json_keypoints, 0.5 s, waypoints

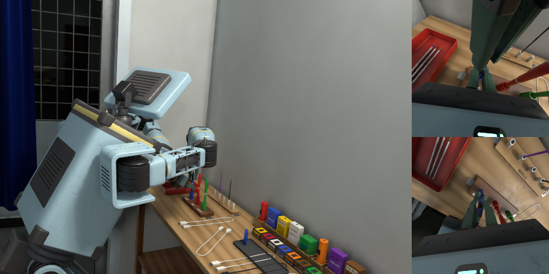R 536 103 128, 0 0 -100, 69 -72 0, 18. L 537 104 77, 83 4 -56, 4 -100 -1, 9. Base. Camera -399 -1254 678, 58 79 -21, 82 -57 9
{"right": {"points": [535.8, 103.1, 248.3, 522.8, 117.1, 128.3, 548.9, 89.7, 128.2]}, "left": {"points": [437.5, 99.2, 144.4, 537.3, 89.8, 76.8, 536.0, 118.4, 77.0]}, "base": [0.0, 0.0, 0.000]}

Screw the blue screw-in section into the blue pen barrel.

{"right": {"points": [536.2, 102.9, 248.3, 528.1, 109.7, 128.3, 543.7, 97.1, 128.2]}, "left": {"points": [437.7, 99.8, 143.5, 537.1, 95.3, 75.7, 536.2, 115.3, 76.0]}, "base": [0.0, 0.1, 0.000]}
